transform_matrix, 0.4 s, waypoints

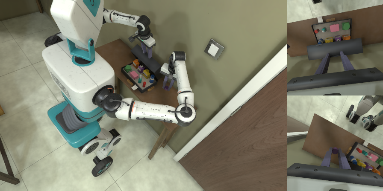R 446 -267 157, 5 1 -100, -27 96 -1, 25. L 504 -22 221, 31 -2 -95, 7 100 0, 44. Base. Camera -204 -559 980, 48 33 -81, 71 -69 14
right matrix: -0.961 -0.274 0.048 0.446 -0.273 0.962 0.008 -0.267 -0.048 -0.005 -0.999 0.157; gripper: 0.025
left matrix: -0.946 0.073 0.315 0.504 0.069 0.997 -0.023 -0.022 -0.316 0.000 -0.949 0.221; gripper: 0.044
base: 0.000 0.000 0.000

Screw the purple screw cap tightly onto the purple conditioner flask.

right matrix: -0.963 -0.265 0.052 0.446 -0.264 0.964 0.014 -0.268 -0.054 0.000 -0.999 0.157; gripper: 0.000
left matrix: -0.944 0.069 0.323 0.561 0.065 0.998 -0.024 -0.021 -0.324 -0.001 -0.946 0.221; gripper: 0.040
base: 0.000 0.000 -0.001
